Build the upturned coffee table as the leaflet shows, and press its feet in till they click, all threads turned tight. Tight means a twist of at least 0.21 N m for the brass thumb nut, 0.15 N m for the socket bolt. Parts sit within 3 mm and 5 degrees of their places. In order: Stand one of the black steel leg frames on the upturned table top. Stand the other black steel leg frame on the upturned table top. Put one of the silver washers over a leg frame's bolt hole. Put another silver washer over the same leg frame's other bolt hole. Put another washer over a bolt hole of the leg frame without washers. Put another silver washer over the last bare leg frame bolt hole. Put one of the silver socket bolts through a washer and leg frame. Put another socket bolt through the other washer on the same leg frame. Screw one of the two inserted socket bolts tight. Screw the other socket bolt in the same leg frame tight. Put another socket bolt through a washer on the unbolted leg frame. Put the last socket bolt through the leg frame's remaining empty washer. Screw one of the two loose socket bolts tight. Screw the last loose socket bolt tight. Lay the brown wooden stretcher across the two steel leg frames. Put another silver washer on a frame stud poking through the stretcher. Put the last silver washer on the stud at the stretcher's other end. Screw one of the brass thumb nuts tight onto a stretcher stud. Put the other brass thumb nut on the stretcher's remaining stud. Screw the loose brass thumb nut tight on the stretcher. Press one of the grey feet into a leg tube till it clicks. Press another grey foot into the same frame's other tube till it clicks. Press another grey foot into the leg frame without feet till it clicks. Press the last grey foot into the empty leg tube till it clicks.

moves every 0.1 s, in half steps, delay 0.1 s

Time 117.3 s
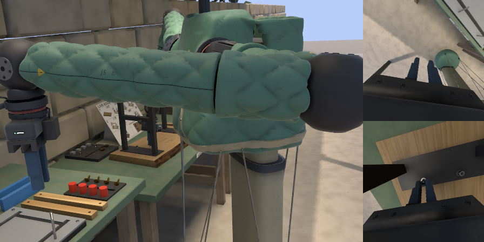C515 R446664752491598483413500550012e491491760 L429558404500600500493500600023e552517379

R500510500e494512503
R503504500
R501502499
R501502499
R500504500
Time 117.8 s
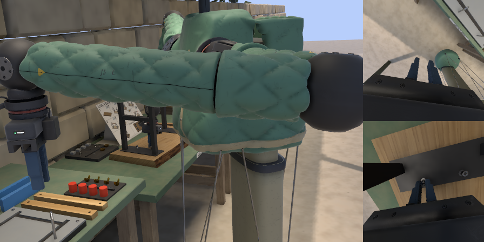C515 R446667752491598483413500550012e490493761 L429558404500600500493500600023e552517379

R501504501
R501504499
R503504500
R503504500
hold
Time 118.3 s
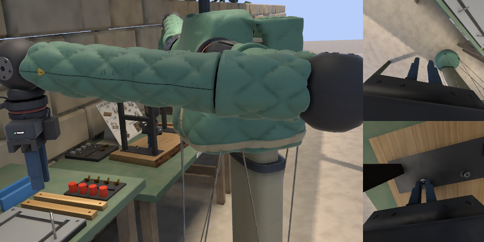C515 R446668752491598483413500549012e489494761 L429558404500600500493500600023e552517379

hold
R503498500500500500510
hold
R500500492500496500500
R497500475499488501500
R503498486497486503500
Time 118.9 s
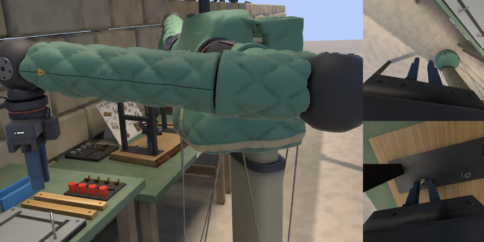C515 R446669751491598483412500548022e488495761 L430558404500600500493500600023e552517379

R517496522499492501492
R521496542
R506498531
R484498499
R474498464
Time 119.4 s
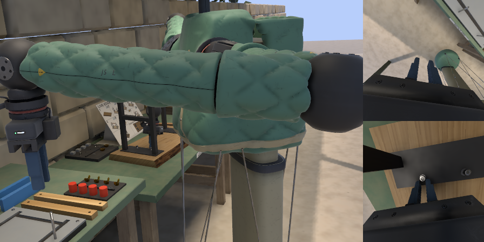C515 R448669755491598481410500543014e495497761 L430558404500600500493500600023e553517379

R478498451499496501500
R491498463497488503500
R514496500497488503500e535510503
R529496536499494501500e557512504
R527496550e547514503
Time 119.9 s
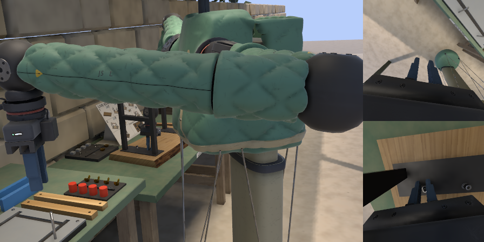C515 R445669750492597479407500537015e495497762 L429559404500600500493500600023e553517379

R511496535e516508501
R490496499
R474498461
R479498450500496500500
R495498462496488502500
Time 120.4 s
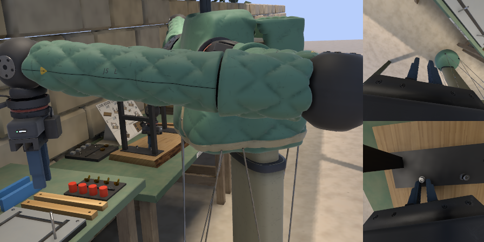C515 R446669753492598479407500537015e494497762 L430558404500600500493500600023e552517379

R514498500497486503500
R526496539
R522496552
R508498535
R490496499
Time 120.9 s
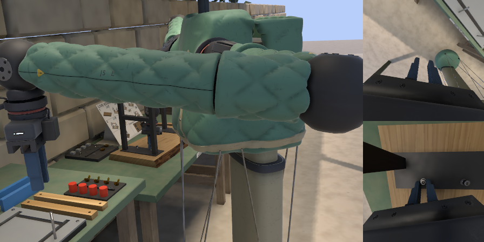C515 R447669755493597477404500529014e499499762 L430558404500600500493500600023e553517379

R477496461e465496499
R483498448499496499500
R496498463496488502500
R516498501497488503500
R525496540499494501500
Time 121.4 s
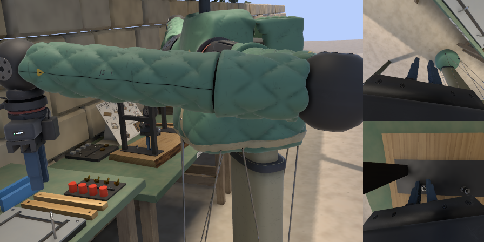C515 R445669748494597476403501525014e496499762 L429559404500600500493500600023e552517379

R518496551
R505496535
R490498499
R481498459e465496499
R489498448500496500500e473496499
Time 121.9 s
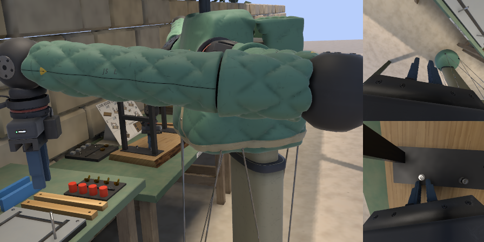C515 R446669754495597475403500523015e498499762 L430558404500600500493500600023e552517379

R501500462497488503500
R513498501497486503500
R521496542
R515496553
R502496535
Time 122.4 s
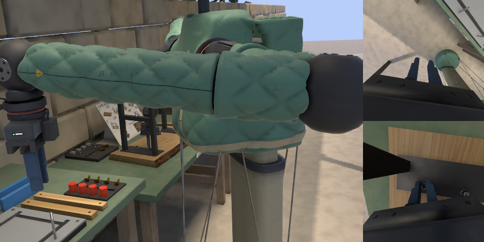C515 R446669753495596473401500516015e501501762 L429559404500600500493500600023e553517379

R490498496
R482498455
R492498448499496499500e477496500
R502498466497488500500
R513496504497486503500
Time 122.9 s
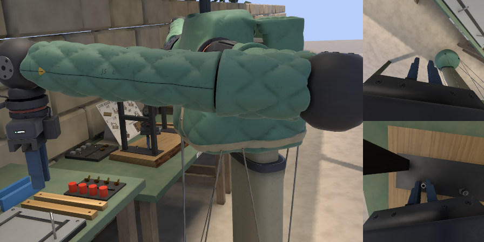C515 R445669749497596473401501514014e498501762 L429558404500600500493500600023e552517379

R518496542
R511496552
R501498534
R490498496
R486498456
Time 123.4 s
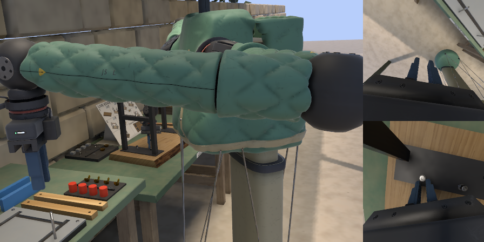C515 R446669755497596472400500508014e502503763 L430558404500600500493500600023e553517379

R495496448500496500500e479494499
R505496466497488500500
R513496504497488500500
R515496542497494500500
R507496554499498501500
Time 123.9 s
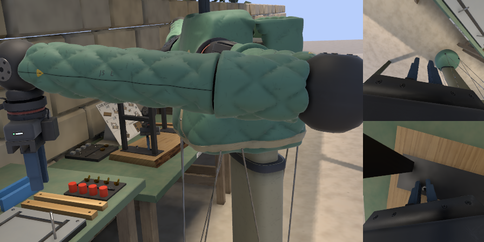C515 R446669749500595470400500502014e501503763 L429559404500600500493500600023e552517379

R497498535
R491498495e489500500
R489498454e477496500
R500496448500496500500e482490499
R508496466497488500500e494498500
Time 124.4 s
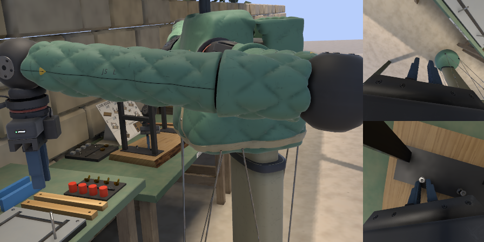C515 R446669752500595470400500501015e501503763 L430558404500600500493500600023e552517379

R514498503497486500500e510508501
R511496544e518510501
R503498555e513512501
R495498537
R491498497
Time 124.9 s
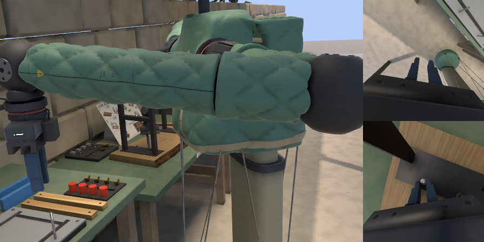C515 R446668755502595468400500494014e502505763 L430558404500600500493500600023e553517379

R493498458
R499498458
R503496489
R504496510
hold
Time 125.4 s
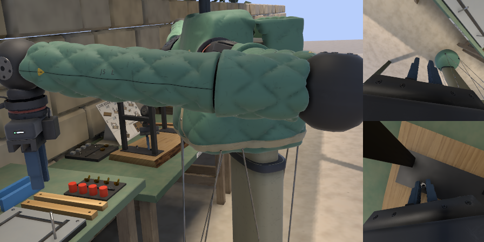C515 R446668750503595469400501494014e500503763 L429558404500600500493500600023e552517379

R503498506
hold
hold
hold
R501498499500500500486
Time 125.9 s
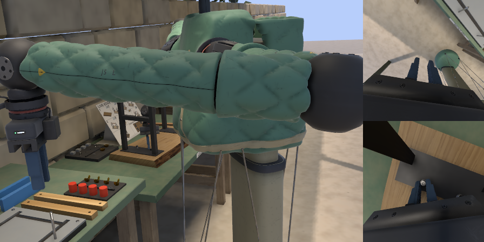C515 R446669752502595469400500494014e500504763 L429558404500600500493500600023e552517379

hold
hold
hold
R503496500500502500500
R503496500500514500500
R503496500500528500500e514500500
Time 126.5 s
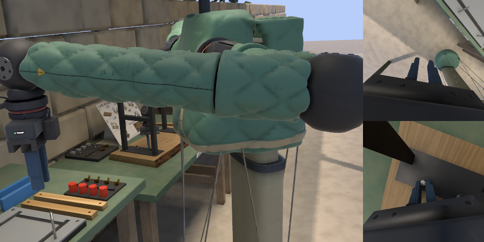C515 R446669752502595469400501495012e500503763 L429558404500600500493500600023e552517379

R503496500500536500500
R503496500500536500500
R503496500500536500500
R501496499500536500500
R501496499500536500500
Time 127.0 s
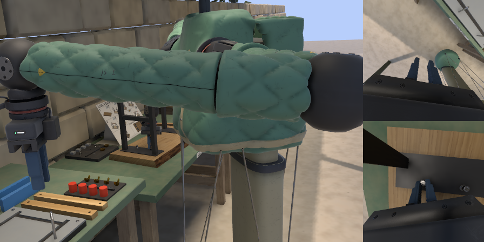C515 R446669752492595470403500525012e504502762 L430558404500600500493500600023e552517379

R501496499500536500500
R503496500500534500500
R503496500500536500500e504494498
R503496500500534500500
R503496500500532500500
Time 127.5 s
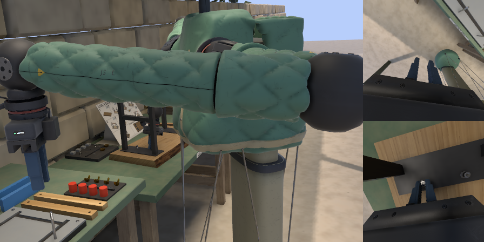C515 R446669752483595474415500553012e504501762 L429558404500600500493500600023e552517379

R503496500500520500500
hold
hold
hold
hold
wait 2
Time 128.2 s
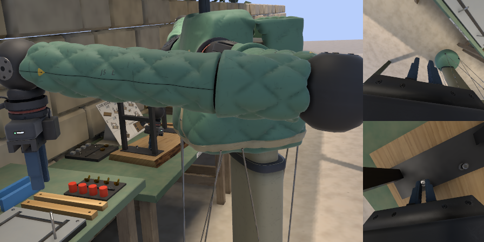C515 R446669752480595477424500565011e504500762 L429558404500600500493500600023e552517379

hold
hold
R503496497500500500511
hold
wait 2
R502486504500498500500
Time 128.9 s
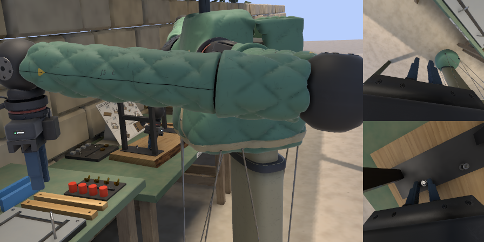C515 R446668752480595477424500566022e504499762 L429558404500600500493500600023e552517379

R499466510
R482460519503494497500
R451470531507486496500
R429486540510480493500e425492500
R420494546510480493500
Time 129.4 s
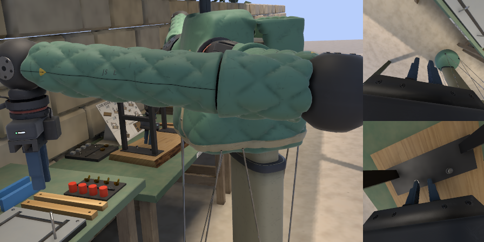C515 R437662758485597479419500558022e496494761 L430558404500600500493500600023e552517379

R429502540508482494500
R448516528507486496500
R469526515506492497500
R487530505
R500524500
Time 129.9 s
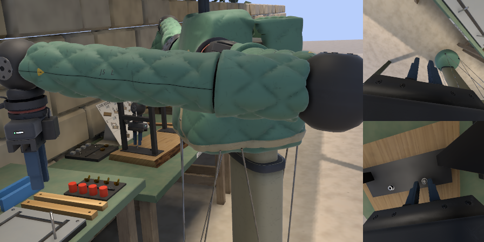C515 R425667764491598483413501549022e483500761 L429558404500600500493500600023e553517379

hold
R501500499
hold
hold
R503496500500500500492
hold
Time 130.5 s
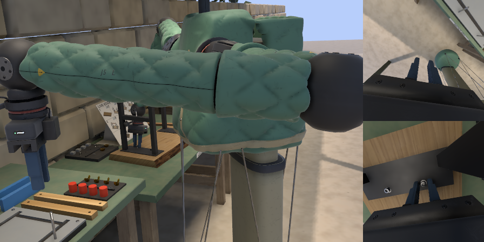C515 R424669764491598483413501549022e482501761 L429558404500600500493500600023e553517379

hold
hold
R500498492
R495498476499500501500
R504496484497498503500
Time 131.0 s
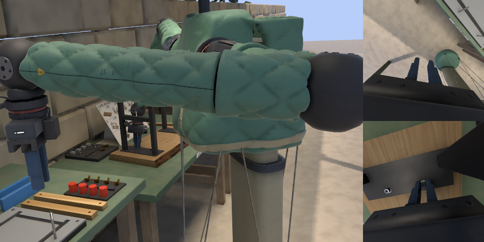C515 R424669763490598483413500550014e481501761 L429558404500600500493500600023e552517379

R523496516
R529496536e527508504
R515496531e514508503
R493496502e492506500
R474496467e472502498
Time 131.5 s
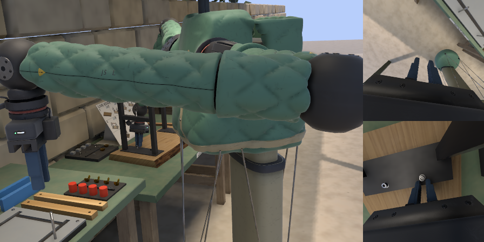C515 R425668767490598482413500549014e485502762 L430558404500600500493500600023e553517379

R474498452
R489498465499500501500
R514498500497500503500
R535498533
R534496546
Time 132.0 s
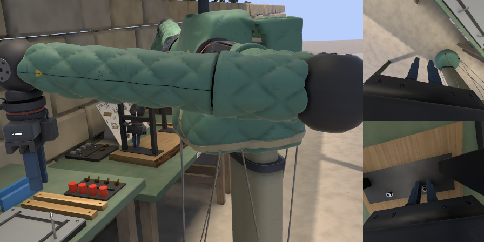C515 R424669763489597480412500548015e485502762 L429559404500600500493500600023e553517379

R516496535
R492496500
R472496465
R476498452
R489498465499498501500
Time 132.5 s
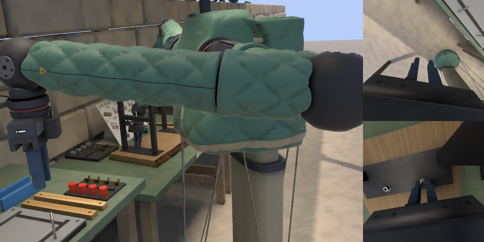C515 R423669762489598480413500549014e482502762 L429558404500600500493500600023e552517379

R514496500497498503500
R533496535e537508505
R534496546e534512505
R516496535e511510503
R492496500
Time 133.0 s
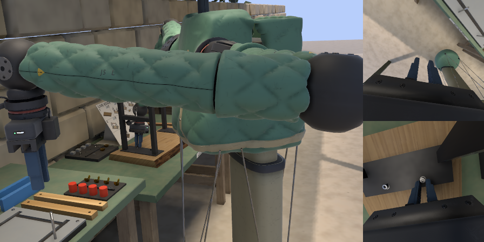C515 R426669768488597479412500548014e488503762 L430558404500600500493500600023e553517379

R471496464
R475496454
R489498465497500503500
R514496500
R533496535
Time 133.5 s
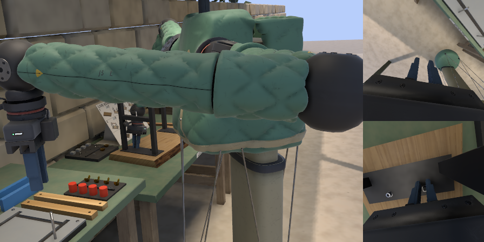C515 R423669761488597478412500548014e485503762 L429559404500600500493500600023e552517379

R534496549
R516496535
R492496500
R471496464e472500498
R476498452499498499500e477498498
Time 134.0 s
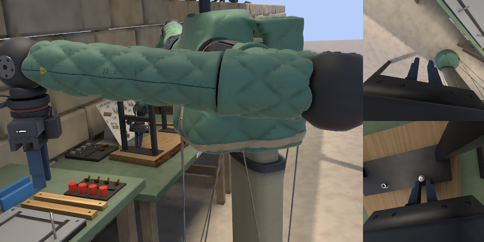C515 R424668765488597478412500548015e487503762 L430558404500600500493500600023e552517379

R491498463e494502500
R514496500497500503500e517506502
R533496537e528502502
R534496549e523508502
R513496532e504508501
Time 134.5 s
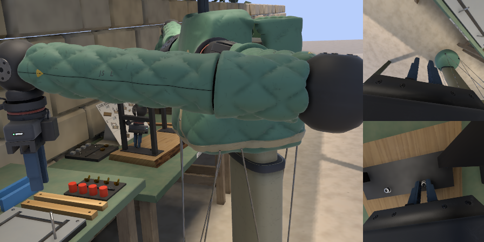C515 R426669766487596476412499547014e490504763 L429558404500600500493500600023e553517379

R492496500e486506500
R471498464e469498498
R476498452e472496498
R492498465499498501500
R516496498
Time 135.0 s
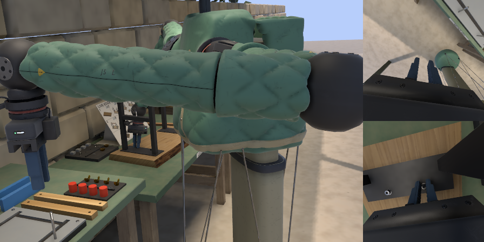C515 R423669761488596476412500547014e487504763 L429558404500600500493500600023e552517379

R532496536
R532496547
R516496535499500499500
R492496500
R471496464
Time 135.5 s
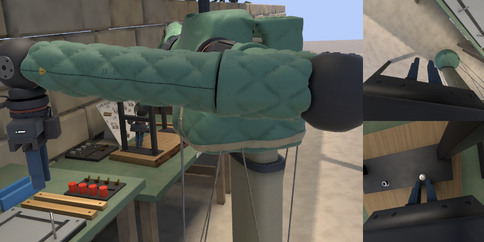C515 R425668767487596474411500546014e490505763 L430558404500600500493500600023e553517379

R476498452500500500500
R494498466499500501500
R514496497497500503500
R532496536e535510503
R532496550
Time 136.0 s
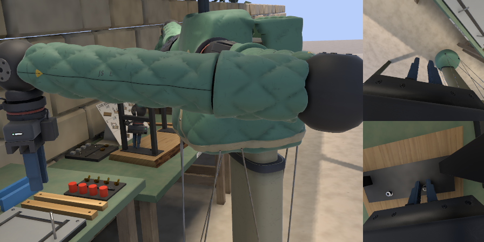C515 R423668762486595473411500546015e488505763 L429559404500600500493500600023e552517379

R516496538
R493496502
R472498465
R476498452500498500500
R491502458
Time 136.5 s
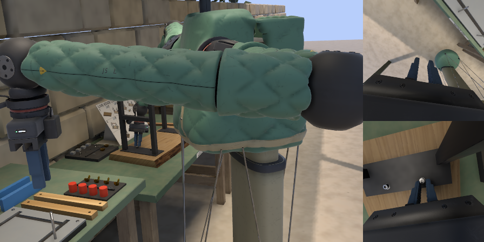C515 R424668765487596474411500546014e490505763 L430558404500600500493500600023e552517379

R511506488497498503500
R530500532497500503500
R531496549
R516496538e513508501
R493494504e492504500
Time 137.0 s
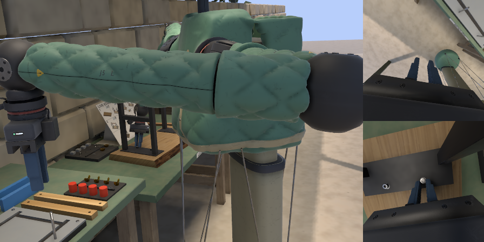C515 R426669767485595472411500545014e493507763 L430558404500600500493500600023e553517379

R474496467e473500499
R479498461
R494500483
R509502505
R512496511
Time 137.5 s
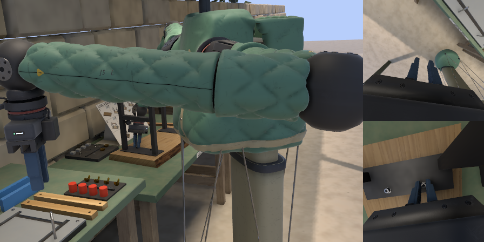C515 R424669763486595472411500545014e491506763 L429559404500600500493500600023e552517379

hold
hold
hold
hold
R501498499500500500486
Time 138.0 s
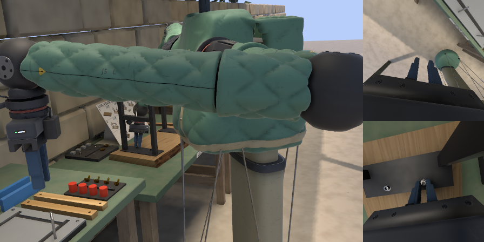C515 R424668764486595472411500545014e491506763 L430558404500600500493500600023e552517379

hold
hold
hold
R501496499500502500500
R503496500500514500500
R501496499500528500500
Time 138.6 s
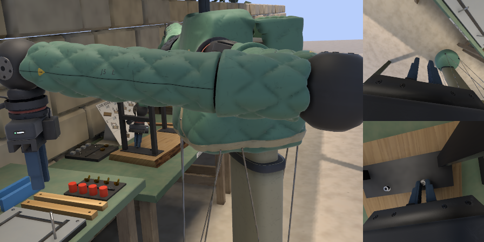C515 R424669764485595472412500548011e492506763 L429558404500600500493500600023e552517379

R503496500500534500500
R503496500500536500500
R503496500500536500500
R501496499500536500500
R503496500500536500500
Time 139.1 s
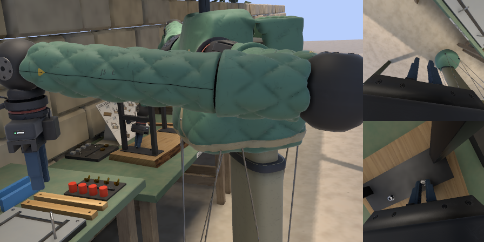C515 R424669764477595479432500573012e491503763 L429558404500600500493500600023e552517379

R503496500500536500500
R503496500500536500500
R501496499500534500500
R501496499500534500500
R503496500500532500500
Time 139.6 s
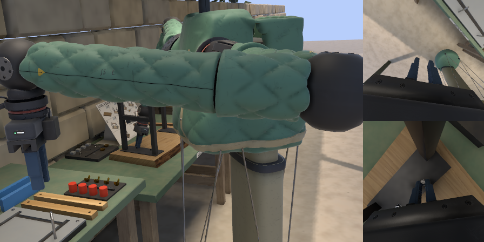C515 R424669764472595487459500591011e487500762 L429558404500600500493500600023e552517379

R503496500500520500500
hold
hold
R503496500499500501512
hold
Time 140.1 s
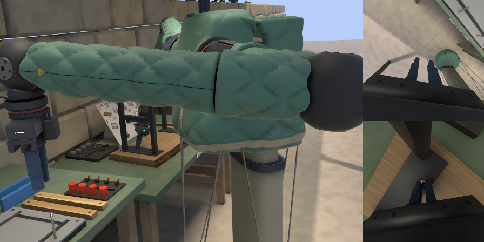C515 R424669764471595490467500594011e486499762 L429558404500600500493500600023e552517379

hold
hold
R501492499
R502472504
R502448513501498499500
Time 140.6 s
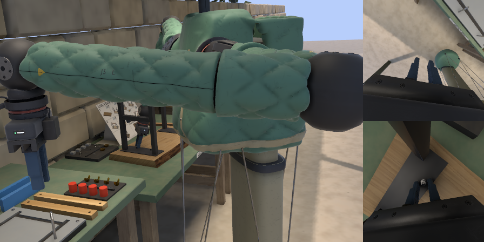C515 R424666765470595489467500594023e487498761 L429558404500600500493500600023e552517379

R493426527503494497500e504444487
R478416540501488496500e498440484
R463414553503484494500e487448485
R450422555504482493500e474460486
R440428554504480490500
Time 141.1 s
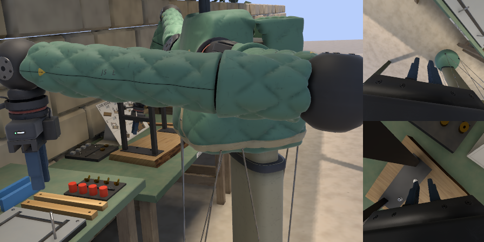C515 R417646776476596489457500590023e486483758 L430558404500600500493500600023e552517379

R433430550504478490500
R429430537505476491500
R428428523507476493500
R428424506507476493500e471480489
R430420489506478494500
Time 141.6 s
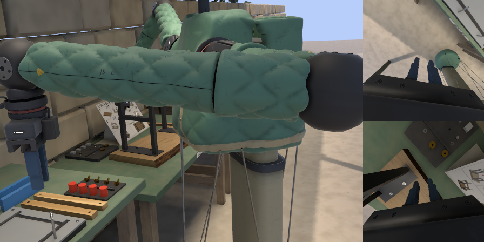C515 R397628784487599490439500579023e478477754 L429558404500600500493500600023e553517379

R437418470506482494500
R440418456504484496500
R444422446504488496500
R448420442504490496500
R455422437503492497500e485462478
